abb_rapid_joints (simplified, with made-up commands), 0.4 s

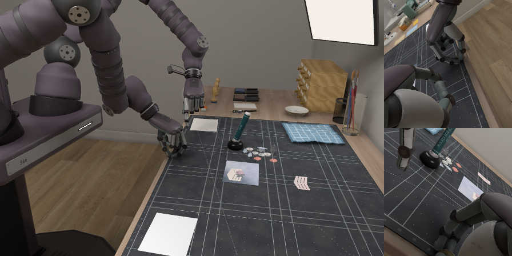R joints -25 63 19 122 -126 57 140, 451 198 16, 7 2 -100, 98 17 7, 0, tips 15 35 139, 24 49 140, 6 50 140, -9 34 64, -22 33 57. L joints 54 25 27 108 11 47 -109, 443 393 75, 0 0 -100, -34 94 0, 0, tips 32 -82 97, 22 -121 137, 5 -32 67, -9 -30 61, -22 -31 56. Torso joints 507. Camera 828 -732 509, -29 88 -37, 95 32 2
T_ROB_R: MoveAbsJ [-25.1,62.9,18.5,122.4,-126.3,56.8,140.0], v10, fine, tool0;
T_ROB_R: g_MoveTo 0.0;
T_ROB_R: Set_thumb [14.8,34.6,138.8];
T_ROB_R: Set_index [23.8,49.1,139.5];
T_ROB_R: Set_middle [6.3,50.1,139.8];
T_ROB_R: Set_ring [-8.9,33.6,63.9];
T_ROB_R: Set_little [-22.5,32.7,57.0];
T_ROB_L: MoveAbsJ [54.0,25.3,27.1,107.9,10.7,46.7,-109.2], v10, fine, tool0;
T_ROB_L: g_MoveTo 0.0;
T_ROB_L: Set_thumb [32.1,-82.1,97.2];
T_ROB_L: Set_index [22.4,-121.1,137.0];
T_ROB_L: Set_middle [5.5,-31.6,66.7];
T_ROB_L: Set_ring [-9.2,-29.6,61.0];
T_ROB_L: Set_little [-21.8,-30.7,56.2];
Set_torso [507.1];

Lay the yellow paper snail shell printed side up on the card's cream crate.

T_ROB_R: MoveAbsJ [-25.3,61.7,19.1,122.8,-125.1,56.6,139.2], v20, fine, tool0;
T_ROB_R: Set_thumb [15.5,37.6,138.1];
T_ROB_R: Set_index [23.7,48.6,139.5];
T_ROB_R: Set_middle [6.3,50.1,139.9];
T_ROB_R: Set_ring [-8.9,33.1,64.0];
T_ROB_R: Set_little [-22.5,32.9,57.6];
T_ROB_L: MoveAbsJ [54.0,25.3,27.1,108.0,10.8,46.7,-109.2], v10, fine, tool0;
T_ROB_L: Set_thumb [32.2,-82.1,97.1];
T_ROB_L: Set_middle [5.5,-31.6,66.6];
